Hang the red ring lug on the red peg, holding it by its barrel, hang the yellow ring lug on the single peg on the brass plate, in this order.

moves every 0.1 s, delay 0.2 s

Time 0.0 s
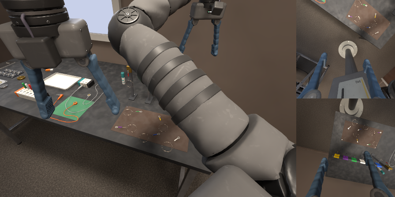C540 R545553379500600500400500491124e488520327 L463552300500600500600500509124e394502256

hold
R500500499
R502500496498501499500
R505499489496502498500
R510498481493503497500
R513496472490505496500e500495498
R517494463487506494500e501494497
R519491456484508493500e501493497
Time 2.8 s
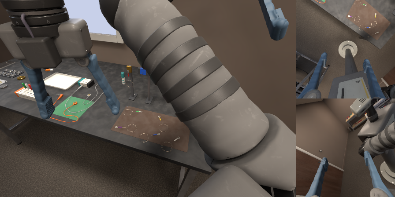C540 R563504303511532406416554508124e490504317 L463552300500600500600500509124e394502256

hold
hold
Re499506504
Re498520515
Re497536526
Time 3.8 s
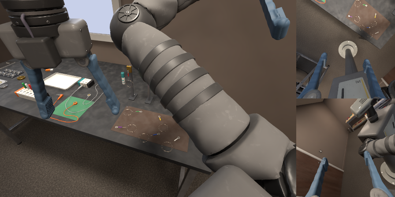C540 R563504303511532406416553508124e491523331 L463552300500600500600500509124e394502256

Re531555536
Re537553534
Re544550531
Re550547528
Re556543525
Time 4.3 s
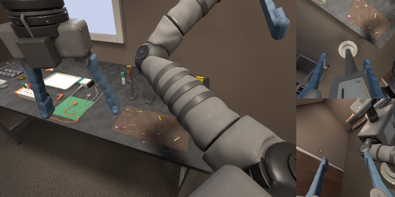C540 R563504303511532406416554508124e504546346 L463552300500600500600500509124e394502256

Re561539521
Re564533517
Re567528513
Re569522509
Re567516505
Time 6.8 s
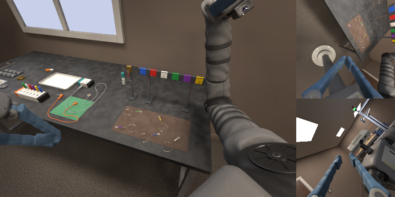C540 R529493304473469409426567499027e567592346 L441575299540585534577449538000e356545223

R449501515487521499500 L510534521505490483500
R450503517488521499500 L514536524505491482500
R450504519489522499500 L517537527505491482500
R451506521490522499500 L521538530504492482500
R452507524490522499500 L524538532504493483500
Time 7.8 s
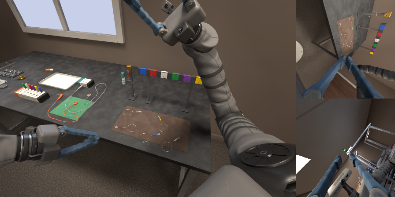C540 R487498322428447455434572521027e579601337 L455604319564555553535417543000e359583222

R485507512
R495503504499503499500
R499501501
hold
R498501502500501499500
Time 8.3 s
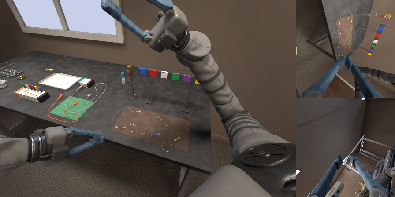C540 R479501328421447468439575525027e583599336 L456605321565553555532416543000e361585222

R486509514498507498500
R474519527496514496500
R466529537495520495500
R467534542495522494500
R471539545496523494500
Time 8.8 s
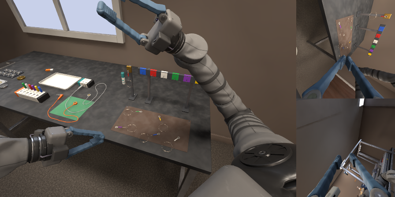C540 R472506335416449480445578530027e587596336 L456605321565553555533416543000e361585222

R477542547497524494500
R483545547498524494500
R488548546499524494500
R493550545499524493500
R495551543499523492500
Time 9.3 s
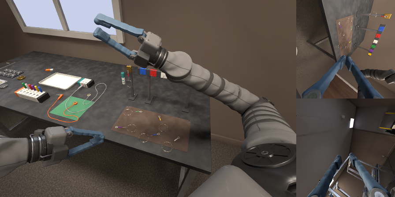C540 R462524354411456511464583542027e597583336 L456605321565553555533416543000e360585222

R496550540499523490500
R495549536498522489500
R494547533498521487500
R493546530497519485500
R493544527496518484500
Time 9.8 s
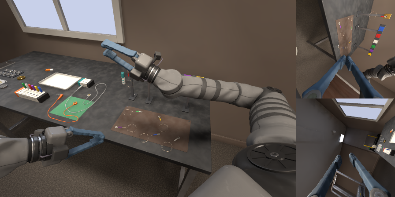C540 R459544370414468541491587549027e598575338 L456605321565553555533416543000e361585222

R493542525495517483500
R494539522495516483500
R494536521494516482500
R495533519494515482500
R496530518494515481500
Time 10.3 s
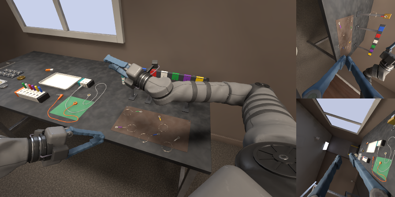C540 R457562381422491562523588542027e591575343 L456605321565553555533416543000e360585223

R498527516494515481500
R500524515494515481500e469493515
R501521513494514481500
R502519512494514481500
R502517511494513481500
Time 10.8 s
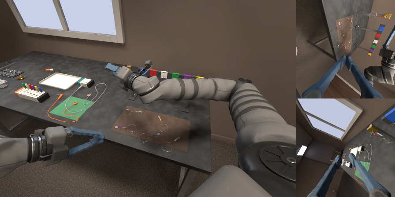C540 R456573388438516577554580527027e578573349 L456605321565553555533416543000e361585223

R503517511494513481500
R504516511494513481500
R505517511494513480500
R505517512494512480500
R505519512494512480500
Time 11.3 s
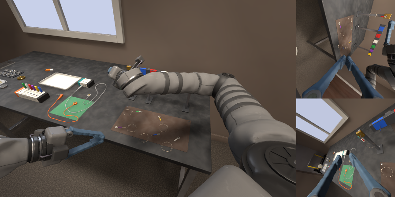C540 R457581393461537585578563508027e563571353 L456605321565553555533416543000e360585223

R506520513494512480500
R506520513495512480500
R507520514495512480500
R508520514495512480500
R508520514495512479500
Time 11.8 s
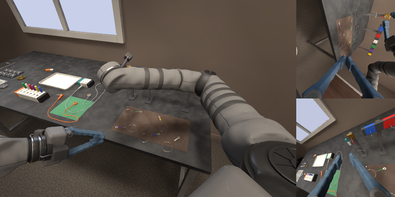C540 R460589399489551585592537490027e548570355 L456605321565553555533416543000e361585223

R508520513496512479500
R508518512496511479500
R509516512497510481500
R509512515498507486500
R508509518
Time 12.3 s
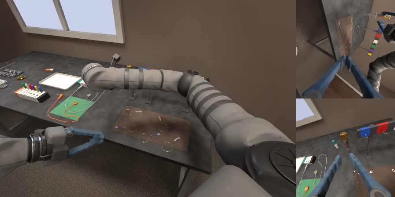C540 R463597404517555581596509473027e536570355 L456605321565553555533416543000e361585223

R507506517
R505504514500501500500
R503502509
L500501500
R501500502
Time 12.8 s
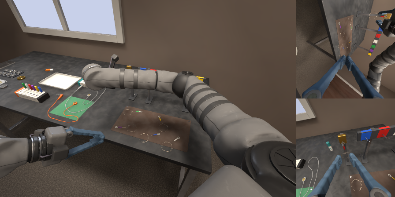C540 R466600411527554579595500468027e532571354 L456605321565553555533416543000e360585222

hold
hold
hold
R501500505500500500489
R503500510
R505500516
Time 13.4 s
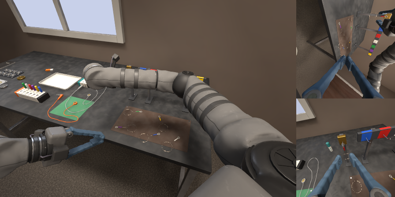C540 R466600411527554580595500468027e532570354 L456606321565553555533416543000e361585222

R506500519500499500500
R506500519
R505500516
R504500511
R503500507
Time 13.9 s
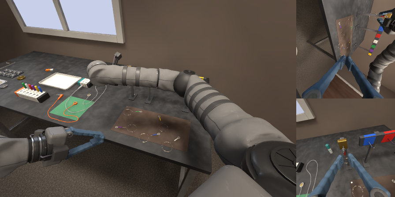C540 R468600418527554580595500468016e534569355 L456606321565553555533416543000e361585222

R502500504
hold
hold
R500500500500500500484
hold
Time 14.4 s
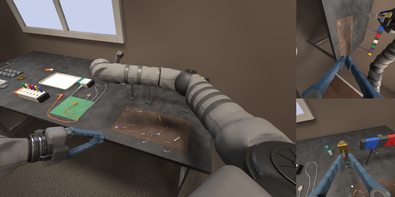C540 R469600421526554580595500469016e534569355 L456606321565553555533416543000e361585222

hold
hold
hold
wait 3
R499500498496500501500
R498499496492500503500
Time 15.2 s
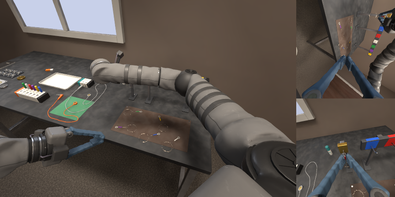C540 R469600421526554580595500469003e534569355 L456606321565553555533416543000e361585222

R497498492486500505500
R497498490482500506500
R497498489480500506500
R496498489480500506500
R496497490485500505500
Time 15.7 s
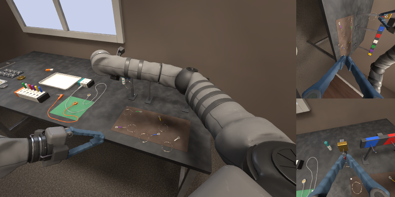C540 R468600418522570568595500469003e534566355 L456606321565553555533416543000e361585222

R497497492491500503500
R498496493
R498495493
R497493493
R497492491
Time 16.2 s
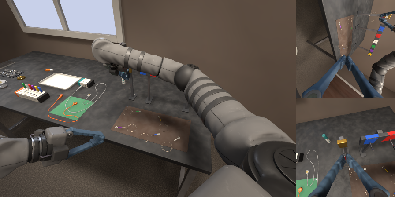C540 R467598414519580557595500469003e534564355 L456606321565553555533416543000e361585222

R501491489
R506492486
R520493483
R532494480
R542495479
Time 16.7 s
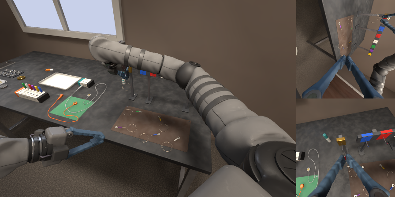C540 R469595409519579558595500469003e536561356 L456606321565553555533416543000e361585222

R546497481
R548500483
R548502486
R544503490
R537504494
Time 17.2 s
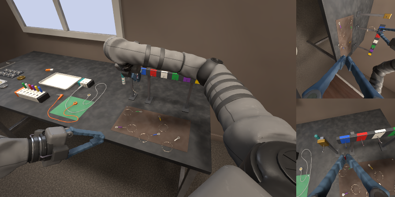C540 R488594401518579558595500469003e557559356 L456606321565553555533416543000e361585222

R529505498
R522505501
R514505503
R508504503
R504503502
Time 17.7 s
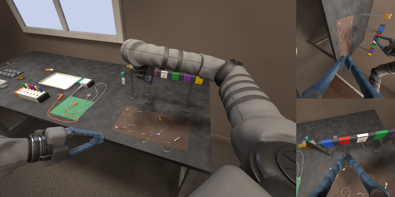C540 R499595400519580557595500469003e568559354 L456606321565553555533416543000e360585222

R502502502
hold
hold
hold
hold
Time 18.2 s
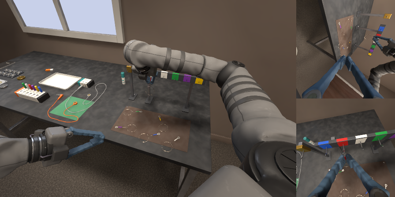C540 R501596401519580557595500469003e570560353 L456606321565553555533416543000e361585222

hold
R500501500
R500502501
R500503503
R500504504
R501504505
R501504505
R502504505
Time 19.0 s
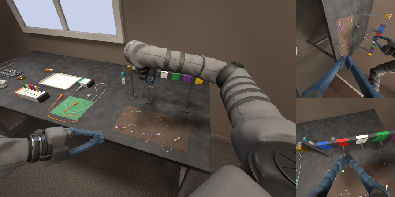C540 R501598402519580557595499469003e570561353 L456606321565553555533416543000e361585222

R502505505
R502504506501500500500
R502503507505500499500
R502502507508500498500
R503502507511500497500
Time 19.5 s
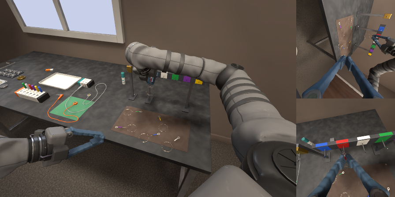C540 R502599405519579558595500469003e570563353 L456606321565553555533416543000e361585222

R502501506510500497500
R501500504507500498500
hold
hold
hold
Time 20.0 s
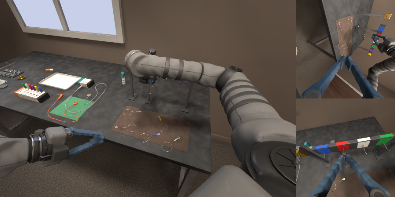C540 R502600407522571567595500469003e570565353 L456606321565553555533416543000e361585222

R500500500500500500519 L502501503
R500500499 L505503506500501500500
R499500496 L510505511
R498500492 L513507514499502501500
R495499484 L516509518499502501500
R492499477499500500508 L519511521499502501500
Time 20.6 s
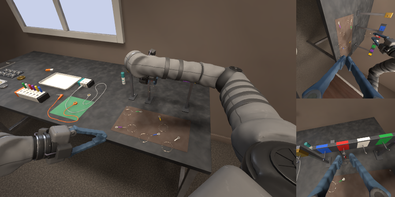C540 R502600406522571567595500469025e570565353 L459607324565553554533416543000e362586227

R491505470496498499500 L522514523499502501500
R493513466492497499500 L524514525499503502500
R498522464488495499500 L525515526499503502500
R503529463486493499500 L525515526499503502500
R507535464484492499500 L525515526499503502500
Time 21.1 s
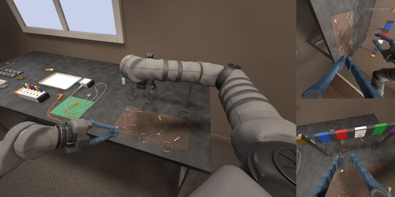C540 R499603393520575563596498472033e569563353 L468613334566556550537418543000e369589240

R510538467484492500500 L525515526499503502500
R513540471484492500500 L526515525499503502500
R516541475484491501500 L526515525500503502500
R517542479484490501500 L527515524500504502500
R518542484483490502500 L527515524499504502500
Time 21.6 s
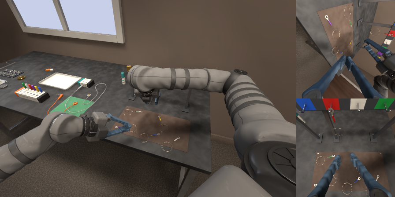C540 R504619379514587547599492485033e578569350 L479619345567558546541419542000e379590254

R517540489483489502500 L527515524499504502500
R516536494483489503500 L527516524499503502500
R514531500484489503500 L528516523499503502500
R512526506485489504500 L528515523499504502500
R508519509486490504500 L528515522499504502500
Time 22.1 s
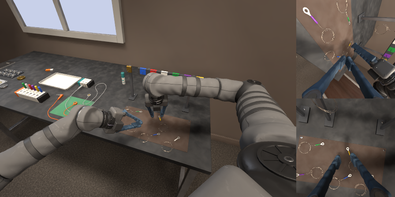C540 R511636375506597525600493503033e589574343 L491626355568561540546421541000e391591266

R506514512488491504500 L528516521499504502500
R504509512490492503500 L529516520499504502500
R504506512493494502500 L530516520499504502500
R503503511 L530516519499504502500
R502501510 L530515518
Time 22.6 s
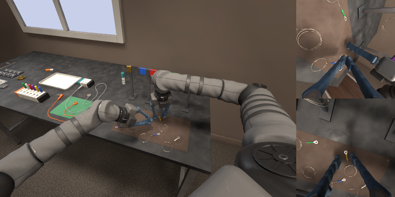C540 R514642380499600508599499516033e591576342 L503633365569563534551423539000e407591276

R501500508 L527514516
R501500505500500500500 L523512513
L516508509
L510505505
R500500501 L505503503
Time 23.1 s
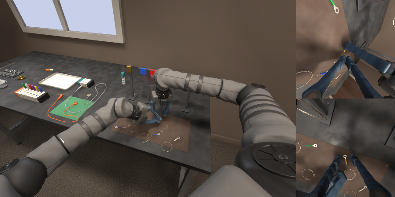C540 R514642383499600507598500518033e590576342 L514638371569564532553424539000e422591281

L503502501
hold
hold
hold
R500500500500500500488
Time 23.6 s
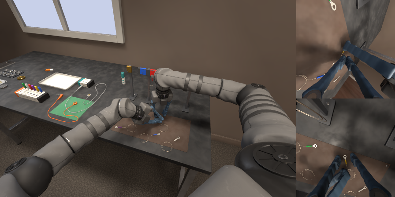C540 R514642383499600507598500518033e590576342 L516639372569564533552424538000e423591282

R499500499 L501501501
L503503502
R498501498 L505504502500501500500
R499502499 L505504502
R499503499 L505503502
R499503500500501500500 L504503502
R500503500 L504504502
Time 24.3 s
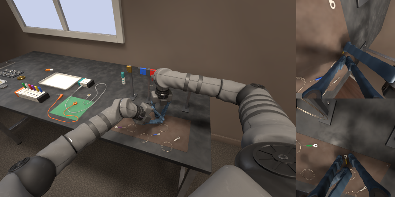C540 R514643382499600507598500518021e590576342 L517640372570564532553424538000e426591282

R500503500 L503504501
R500504500 L502505501
R500504500 L501504500
L501504500
L500504500
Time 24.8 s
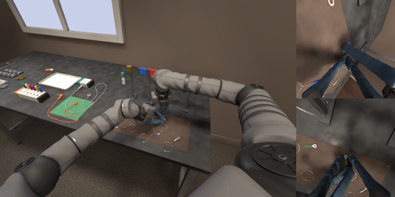C540 R514644382499600507599500517021e590577342 L518642373570564532553424538000e428592282

L500504500
L500504500
L500503500
L500500500
hold
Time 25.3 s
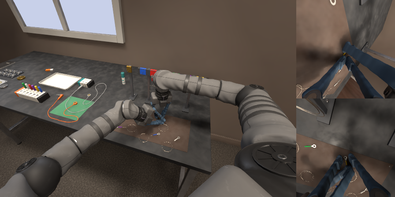C540 R514644382499600507599500517021e590577342 L519643373570564532553424538000e428593282

hold
hold
hold
hold
R500501500 L500501500
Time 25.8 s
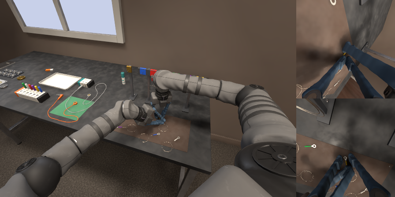C540 R514645382499600507599500517021e590577342 L518643373569564532553424538000e428593282

R500502500 L500502500
L500502499
R500502500
R500502500 L500501499
R500502500 L500501499
hold
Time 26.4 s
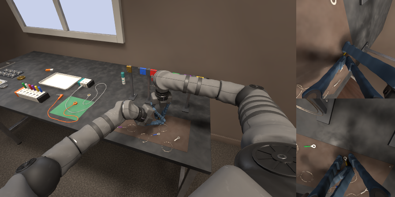C540 R514645382499600507599500517021e590577342 L518643373570564532553424538000e428593282

L501501499
hold
hold
hold
R499502500
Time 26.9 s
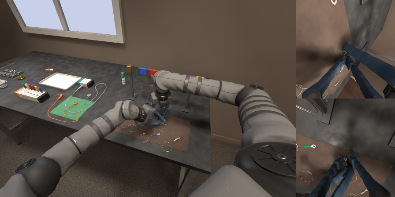C540 R514645382499600507599500517021e590577342 L518643373569564532553424538000e428593282

R499501500500500500490
R499501500500500500490
R499501500500500500490
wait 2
R500500500500500500489
R500500500
